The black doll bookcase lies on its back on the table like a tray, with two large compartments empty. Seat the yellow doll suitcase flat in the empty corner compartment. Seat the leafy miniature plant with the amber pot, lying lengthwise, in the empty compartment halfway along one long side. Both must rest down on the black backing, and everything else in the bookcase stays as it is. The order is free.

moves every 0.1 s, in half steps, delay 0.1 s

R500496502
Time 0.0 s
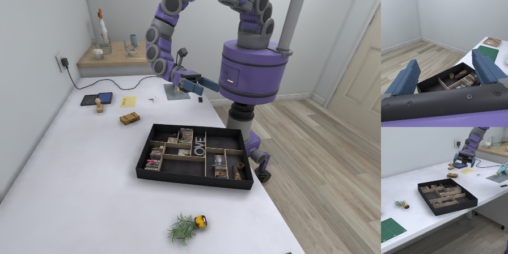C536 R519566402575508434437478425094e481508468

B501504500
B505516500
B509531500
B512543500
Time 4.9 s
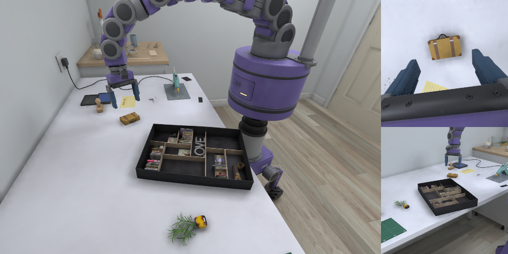C536 R433599434509599491426500432094e474499448

hold
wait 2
R502496498
R504494497
hold
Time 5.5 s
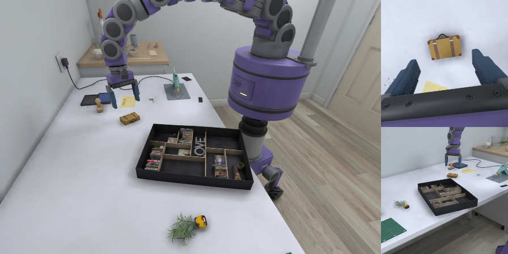C536 R433599434508599491426500432094e474498448

hold
hold
R500516500
R500536500
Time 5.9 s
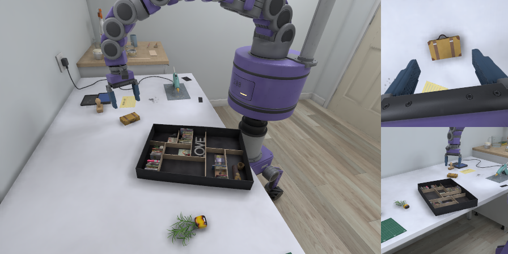C536 R433599434508599491426500432094e474500448

R502552500
R504558499500502502500
R504556497
R505546495500500500493
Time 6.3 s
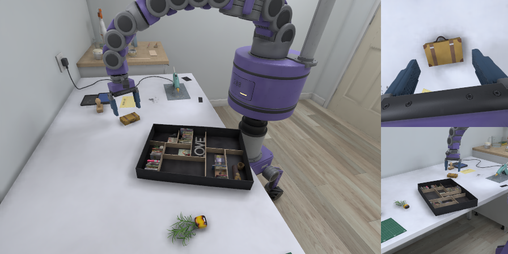C536 R433611434508599491426500433094e472510447

R508536497
R508526499
R504512499500500502493
hold
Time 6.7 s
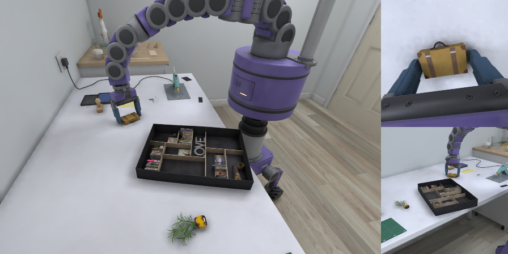C536 R434619433509599491426500433083e472515446

R502496500500500500493
hold
R502496500500500500493
hold
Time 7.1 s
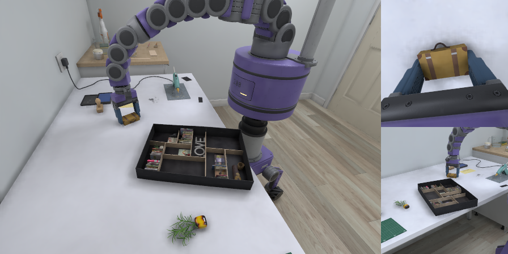C536 R434619433508599491426500433074e472515446

R500494500
R502472500500500500504
R502446500
R504424499500504500500
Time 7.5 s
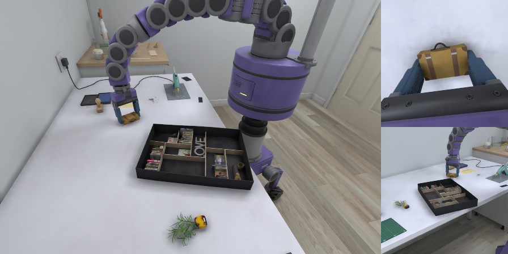C536 R434615433508599491426500433074e473510446

R512420496500508500500
R539430487500514500500
R569452476500522498500
R588474466502524498500
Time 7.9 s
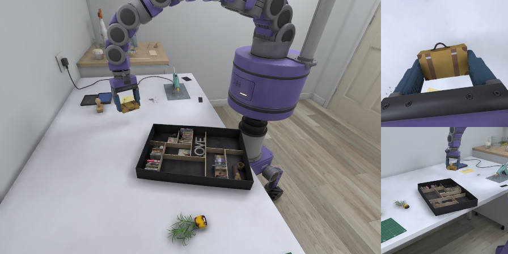C536 R439601431506599490420499439074e478493447

R597490460502522498500
R603498460500520498500
R606498461500522498500
R606500461500522498500
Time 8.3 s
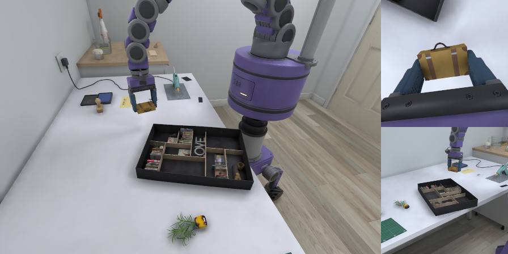C536 R461599422504599490411499454074e488484442

R603498460500522498500
R604500461500522498500
R604498461500522498500
R606500463500520498500
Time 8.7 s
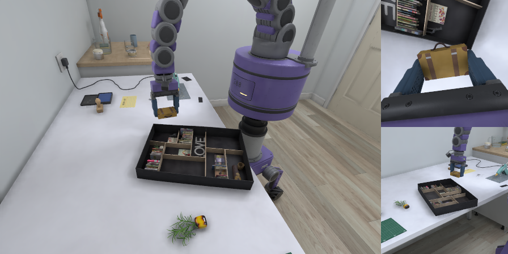C536 R483599414503599489405499469074e500480433

R606500461500522498500
R603498460500522498500
R604498461500520498500
R602500464498522500500
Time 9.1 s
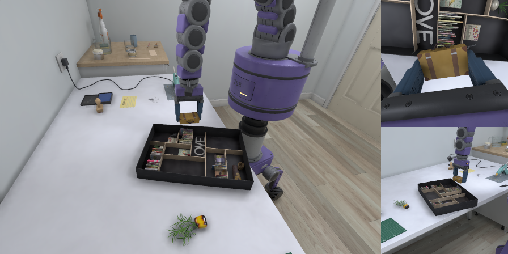C536 R506599405501599488401499485074e514477421

R604502463500522498500
R598500464500520498500
R590502467500520500500
R566514479500514500500
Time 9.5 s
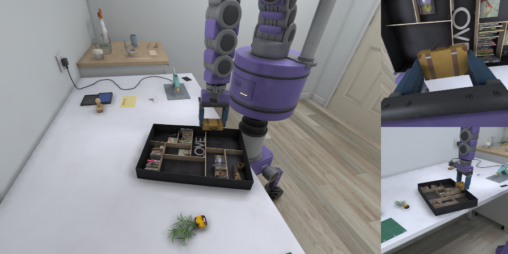C536 R528600397499599488400499501074e529478410

R535526487498510500500
R512520496
hold
hold
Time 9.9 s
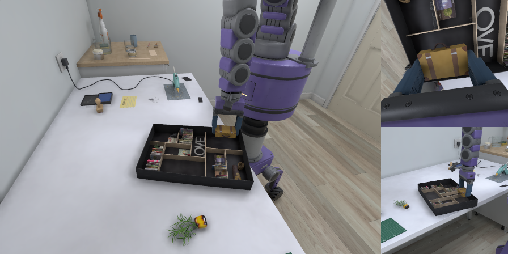C536 R535605394498599488400499508074e530482408

hold
hold
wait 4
R501518506500498500500
R499540508
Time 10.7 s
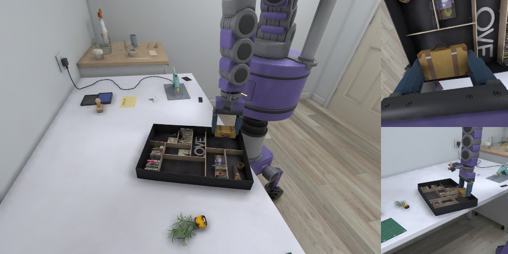C536 R535605394498599488400499507074e529484407

R499546504
R500540502500500500500
R502532502
R500524502
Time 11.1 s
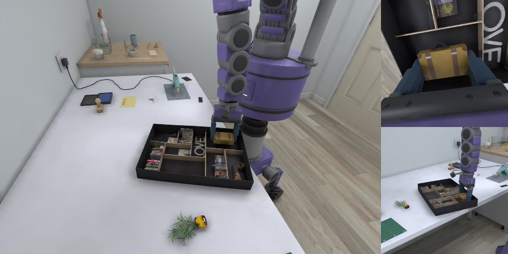C536 R534616395499599489400500507074e525494406

R500510502
hold
hold
hold
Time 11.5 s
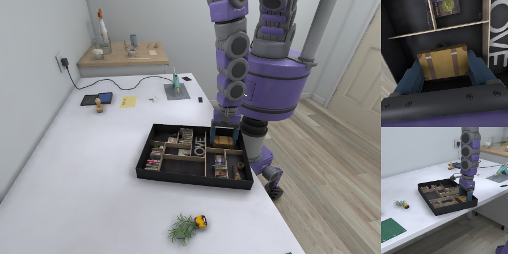C536 R535618395499599489400500507074e524496406

R500496502500500500510
R500496502500500500509
hold
hold
